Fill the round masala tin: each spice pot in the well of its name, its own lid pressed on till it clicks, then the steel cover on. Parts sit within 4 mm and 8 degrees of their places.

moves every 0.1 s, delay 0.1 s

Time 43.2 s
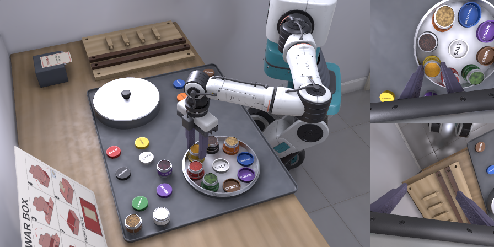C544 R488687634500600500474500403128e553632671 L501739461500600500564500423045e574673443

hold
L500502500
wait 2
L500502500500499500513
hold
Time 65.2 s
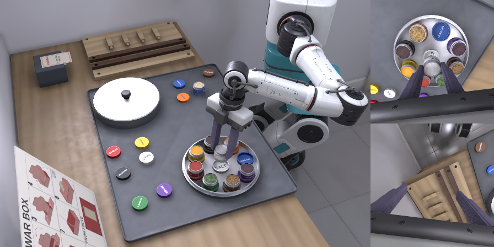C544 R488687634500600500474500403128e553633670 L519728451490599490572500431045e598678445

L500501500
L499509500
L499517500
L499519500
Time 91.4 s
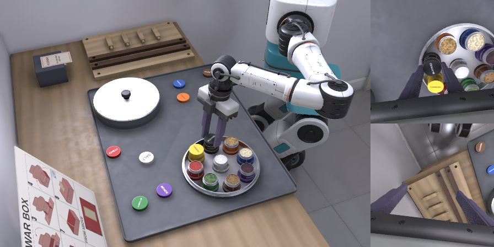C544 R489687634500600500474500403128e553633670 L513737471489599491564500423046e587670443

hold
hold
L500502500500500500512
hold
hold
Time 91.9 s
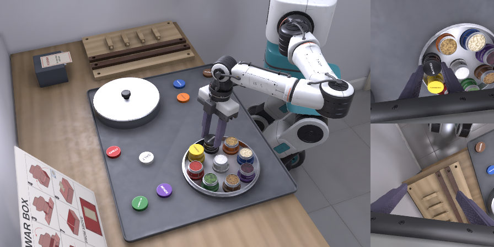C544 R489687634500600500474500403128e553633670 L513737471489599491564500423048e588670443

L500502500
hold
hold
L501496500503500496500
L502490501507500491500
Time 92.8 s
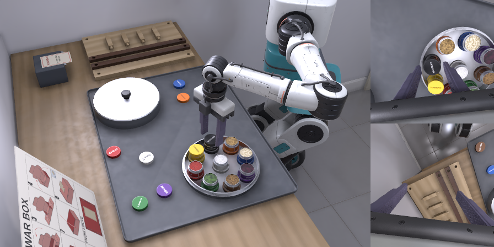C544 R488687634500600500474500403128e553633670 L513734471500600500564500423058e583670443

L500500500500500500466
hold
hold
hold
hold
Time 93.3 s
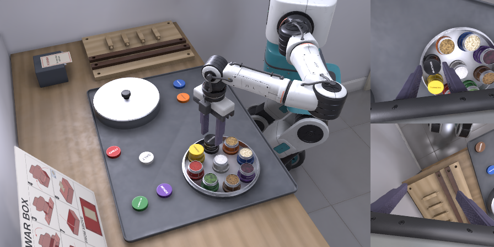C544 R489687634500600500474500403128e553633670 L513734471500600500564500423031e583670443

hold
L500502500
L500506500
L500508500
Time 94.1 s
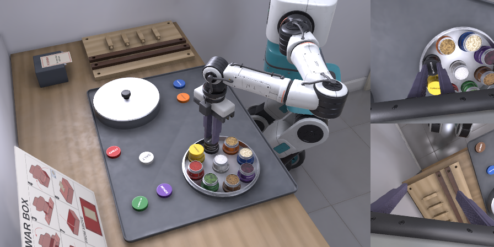C544 R489687634500600500474500403128e553633670 L513735471499600499564500423024e583670443

hold
hold
L501510500501500499534
L500502500e499505500
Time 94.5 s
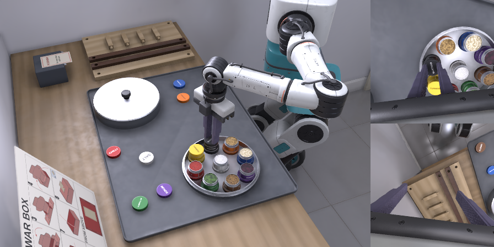C544 R489688634500600500474500403128e553633670 L513735471499600500564500423024e583670443

L500495501
L498490505500501500500
L495491516500503500500
L490497527500505500500
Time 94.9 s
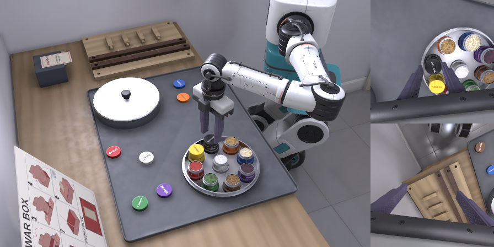C544 R489687634500600500474500403128e553633670 L512732475500600500563500422058e580671443

L486500537500506500500
L484500545500506500500
L483500548500506500500
L482500548500506500500
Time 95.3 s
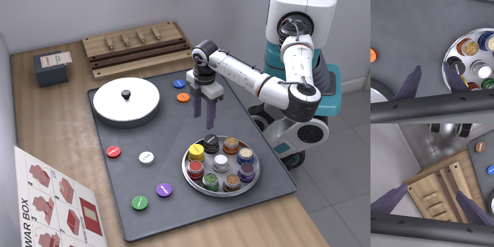C544 R489687634500600500474500403128e553633670 L506732493500600499555499417058e561673444

L482500548501506500500
L482500548501506501500
L483500547500506501500
L483501547500506500500e454502526
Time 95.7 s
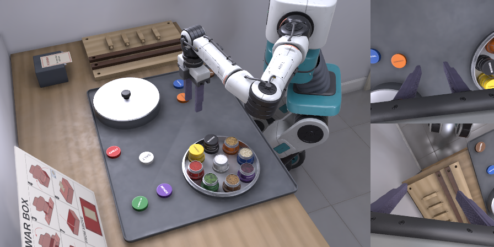C544 R489687634500600500474500403128e553633670 L498732515500600499547499412058e539677453

L483503545501506500500e459500529
L485504541501506501500e466504528
L489506531501505501500
L493505519501504500500
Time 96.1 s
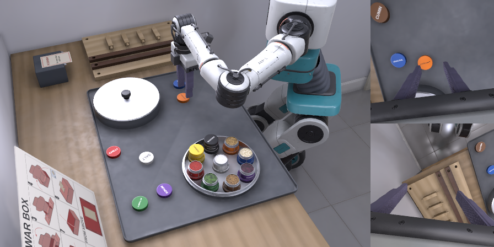C544 R488688634500600500474500403128e553633670 L492734533500600500539500408058e523678466

L497503508
L499501502
hold
hold
L500511500
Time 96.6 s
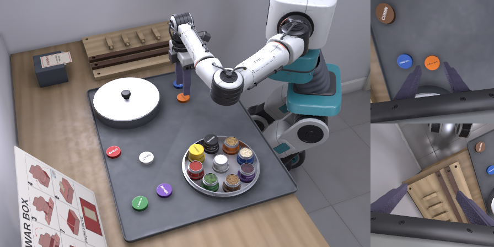C544 R489687634500600500474500403128e553633670 L491734535500600500537500407058e522678467

L500521500
L500523499
L500521499
L500515500
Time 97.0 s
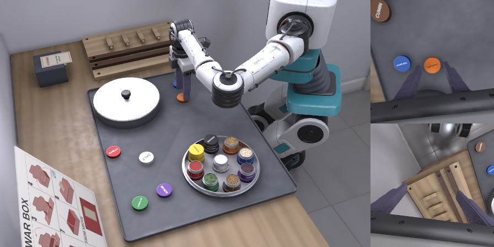C544 R488687634500600500474500403128e553633670 L491744535500600500537500407058e522682467

L500509500500500500460
L500505500500500501460
L500502500500500501460
L500500500500500500460
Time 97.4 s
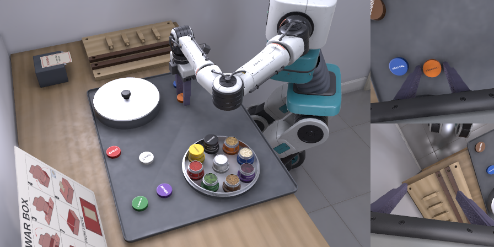C544 R489687634500600500474500403128e553633670 L491747535499600500537500407046e523683467

L500500500500500500490
L500500500500500500490
L500500500500500500490
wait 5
L500493500
L501484499
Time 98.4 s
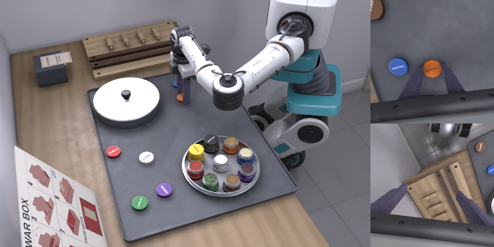C544 R488687634500600500474500403128e553633670 L491746535499600500537500407046e523682467

L503475495500501500500
L507471489500503499500
L514473477500505499500
L521478465499507500500
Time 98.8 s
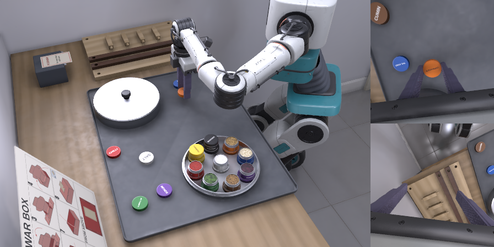C544 R488688634500600500474500403128e553633670 L494734529500600500533500406046e527678462

L525487458499508500500
L527496456500508499500
L528500455500508499500
L528500455499507499500
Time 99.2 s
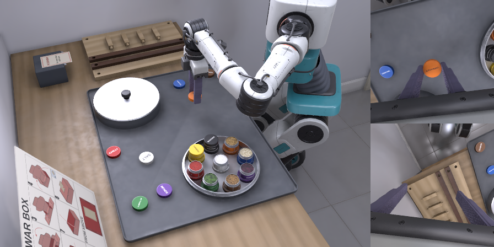C544 R488688634500600500474500403128e553633670 L504730512499600501523501403046e549675448

L528500454499507500500
L528501454500508500500
L528501455500508499500e562495494
L527500455499507499500e557499500
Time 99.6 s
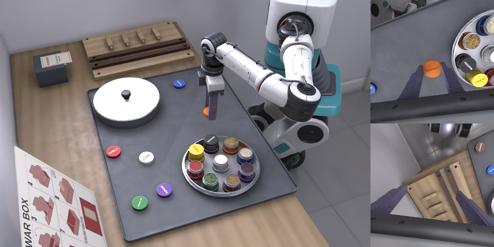C544 R489687634500600500474500403128e553633670 L517731492499600501511501401046e577671443

L526502456499507500500e555500505
L524505460499508500500
L517506471499507500500
L510505482499505499500
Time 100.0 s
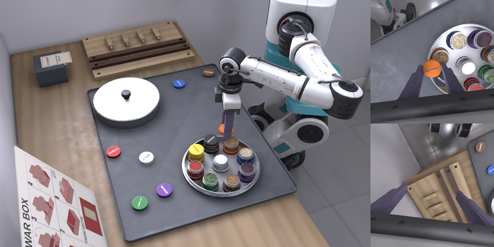C544 R489687634500600500474500403128e553633670 L528732473499600500500500400046e599671445

L505503491
hold
hold
hold
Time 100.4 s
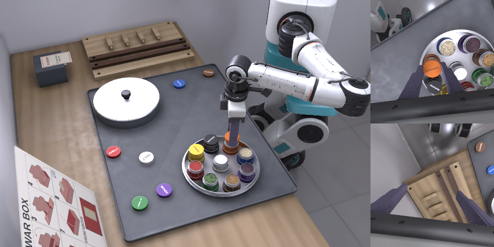C544 R488687634500600500474500403128e553633670 L530733470500600500497500400046e600671446

hold
L500505500
L500511500
L500511500
L500508500
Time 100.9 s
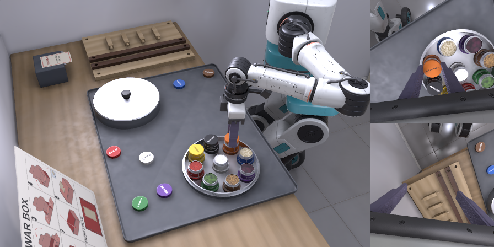C544 R488687634500600500474500403128e553633670 L530736470500600500497500400046e600670446

L500505500
hold
hold
L500502500500500500512
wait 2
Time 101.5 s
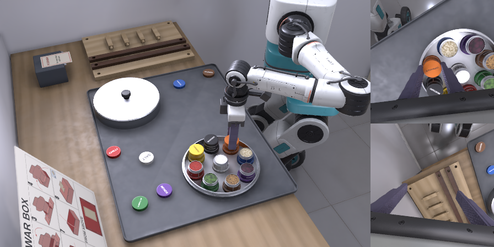C544 R489688634500600500474500403128e553633670 L530737470500600500497500400046e601670446

hold
hold
hold
L500498500
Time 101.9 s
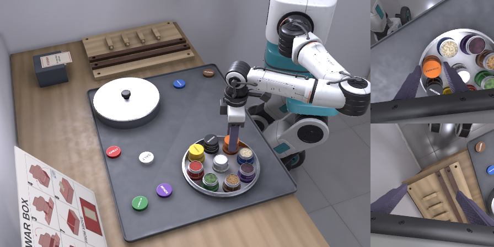C544 R489687634500600500474500403128e553633670 L530738470500600500497500400058e601670446

L500492500
L500487500
L500490500
hold
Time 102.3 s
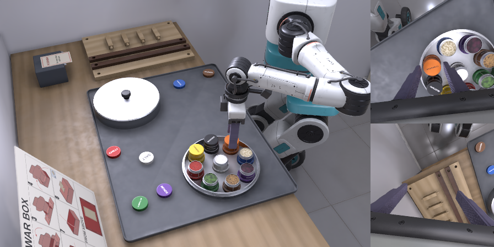C544 R489687634500600500474500403128e553633670 L530734470500600500497500400058e601670446

hold
L500500500500500500466
L500500500
hold
hold
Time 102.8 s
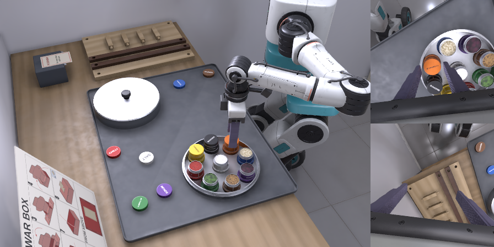C544 R489687634500600500474500403128e553633670 L530734470500600500497500400039e601670446

hold
hold
L500501500
L500504500
L500507500
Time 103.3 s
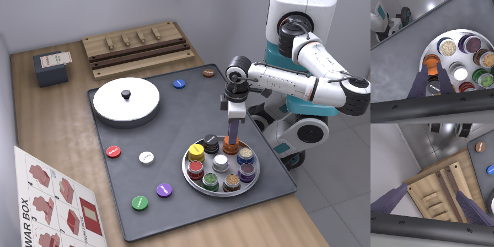C544 R489687634500600500474500403128e553633670 L530734470500600500497500400024e601670446

L500508500e500502500
L500512500e499503500
L500514500e499502500
L500517499
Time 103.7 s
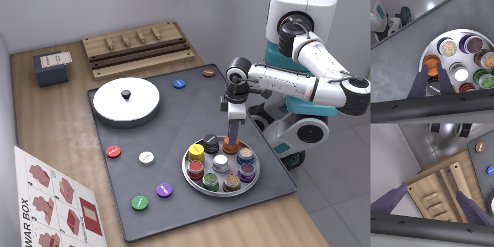C544 R489687634500600500474500403128e553633670 L530735470499600499497499400024e601671446

L500518499
hold
hold
L499510499501500499534
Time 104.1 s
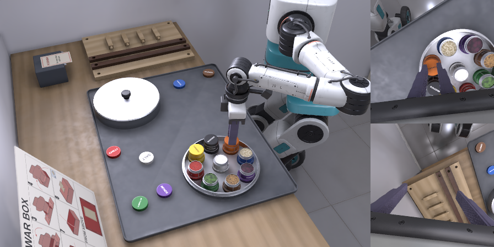C544 R489688635500600500474500403128e553633670 L530735470499600500497500400024e601671446

L496501499
L486488499500498501500
L475476500499496502500
L462477500499494502500
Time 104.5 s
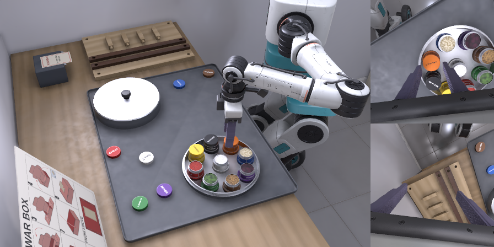C544 R489687634500600500474500403128e553633670 L524730470499600500500500400058e595671444

L450487499500493502500e450503493
L445495498500494502500e448505496
L444498498500494503500e451505500
L444499498500494503500
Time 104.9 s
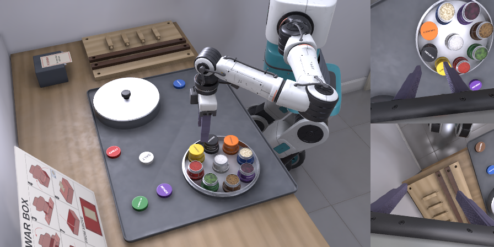C544 R488687634500600500474500403128e553633670 L500726470496600500510500400058e572672443

L444500498499494503500
L444500498499493503500
L444500498499493503500
L444500498499494503500
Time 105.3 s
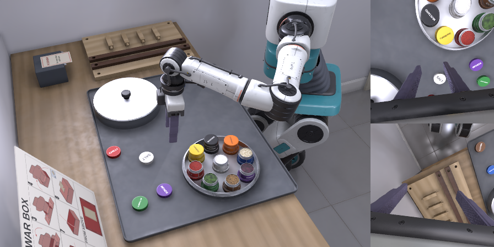C544 R489687634500600500474500403128e553633670 L472726469493600499521500402058e550674448

L444500498499494504500
L444500497498494504500
L444502497498494503500
L445509498499493503500e459498532
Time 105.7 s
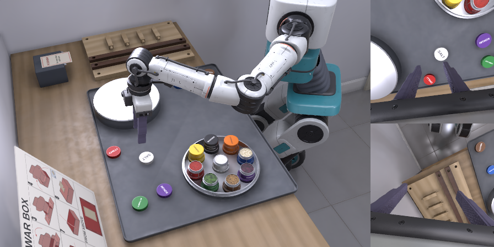C544 R489687634500600500474500403128e553633670 L451726469491600497529500404058e529676460

L450516497499494504500
L463516496498495504500
L477515498498496503500
L489508498
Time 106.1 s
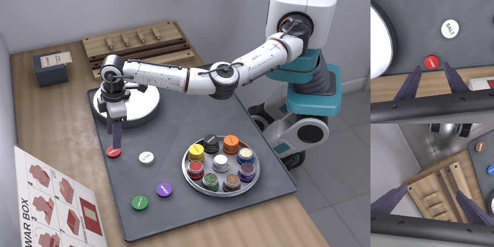C544 R488687634500600500474500403128e553633670 L434733468488599495537500407058e517676473

hold
L500500499
hold
L499502500
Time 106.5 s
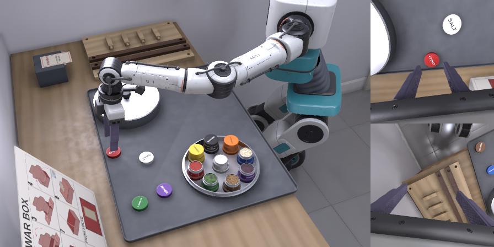C544 R489687634500600500474500403128e553633670 L434734468487599495537500407058e517677473

L499511500
L500520500
L500523499
L500521500
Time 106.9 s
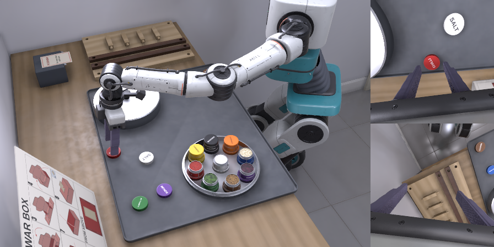C544 R488687634500600500474500403128e553633670 L433741468487599495537500407058e517680472

L500516500
L500509500500500500460
L500504500500500500460
L500502500500500500460
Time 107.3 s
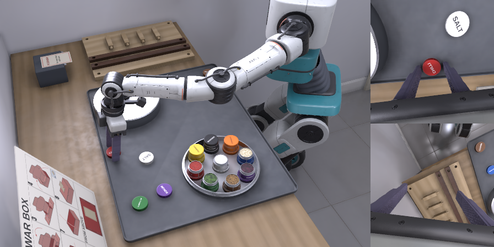C544 R488687634500600500474500403128e553633670 L433746468487599495537500407058e518681472

L500501500
hold
hold
hold
hold
